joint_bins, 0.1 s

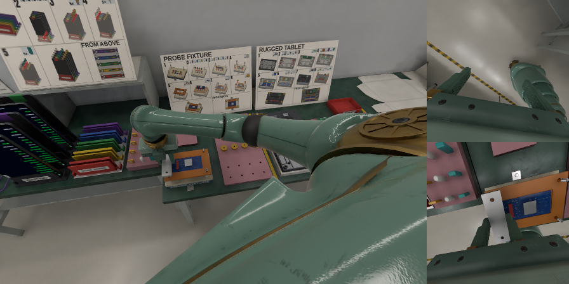R joints 50 20 -58 91 90 -124 126, 461 -104 93, 1 0 -100, -48 -88 0, 33. L joints -4 112 -22 118 114 -62 40, 322 471 199, 0 0 -100, 0 -100 0, 110. Torso joints 372. Base. Head -38 53. Camera 112 -45 625, 47 -37 -80, -62 -79 0

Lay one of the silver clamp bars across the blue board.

128 128 128 128 126 129 128 0 128 128 128 128 128 128 128 255 128 128 128 128 128 128
